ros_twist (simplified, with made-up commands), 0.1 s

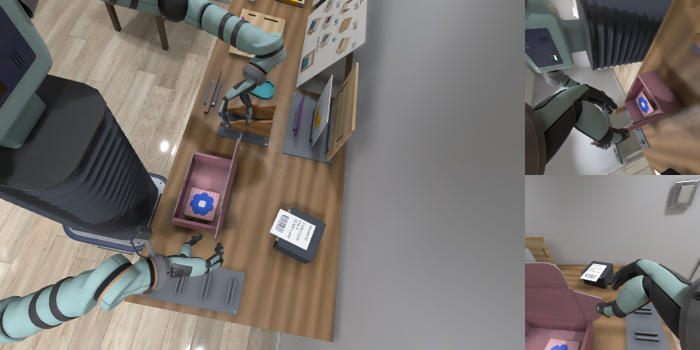R 528 -193 198, 19 72 -67, 97 -26 0, 35, tips 12 15 105, 17 63 105, 3 63 106. L 521 138 196, 30 -68 -67, 92 40 0, 39, tips 12 -14 104, 18 -65 105, 4 -65 105. Base. Camera 578 -283 840, 6 40 -91, 97 19 14

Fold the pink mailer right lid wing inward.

right_twist: {linear: {x: 0.002, y: 0.015, z: -0.011}, angular: {x: 0.00, y: 0.00, z: 0.00}}
right_gripper: {position: 0.033}
right_thumb: {thumb_x: 0.004, thumb_y: 0.036, thumb_z: 0.000}
right_index: {index_x: 0.000, index_y: -0.025, index_z: 0.000}
right_middle: {middle_x: 0.000, middle_y: -0.030, middle_z: 0.000}
left_twist: {linear: {x: 0.005, y: -0.009, z: -0.013}, angular: {x: 0.00, y: 0.00, z: 0.00}}
left_gripper: {position: 0.038}
left_thumb: {thumb_x: 0.000, thumb_y: -0.026, thumb_z: 0.000}
left_index: {index_x: 0.000, index_y: 0.029, index_z: 0.002}
left_middle: {middle_x: 0.000, middle_y: 0.021, middle_z: 0.000}
cmd_vel: {linear: {x: 0.000, y: 0.000}, angular: {z: 0.00}}
